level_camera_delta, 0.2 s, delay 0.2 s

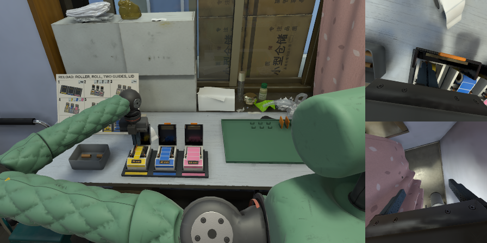R 842 449 921, 0 100 0, 100 0 -6, 110. L -221 654 827, -1 100 1, 100 1 -6, 2. Base. Camera 726, -2 56 83, 100 4 0

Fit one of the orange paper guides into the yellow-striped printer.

R500500500 L500500500500500500515 B500500500
